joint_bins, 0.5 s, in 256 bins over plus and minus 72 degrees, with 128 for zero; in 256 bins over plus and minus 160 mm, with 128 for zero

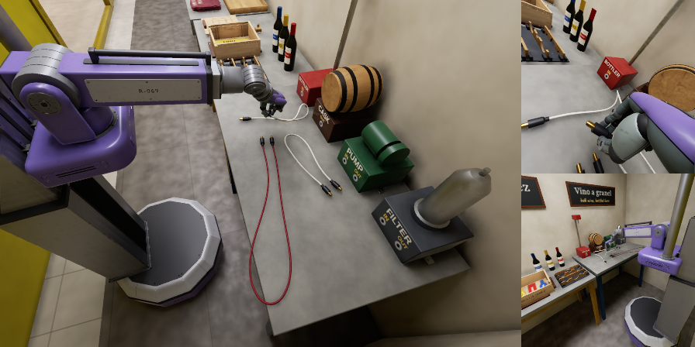R joints 5 81 5 25 -52 -35, 616 37 933, -5 9 -99, 93 37 -1, 11, tips 15 32 122, 23 59 122, 7 58 123, -8 29 64, -17 31 57. Torso joints 705. Base. Camera 326 -634 1522, 21 55 -80, 94 -35 1

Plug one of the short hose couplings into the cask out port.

123 128 128 76 142 215 0 128 128 128 128 128 128 128 128 128 128 128 128 128 128 128 128 128 128 128
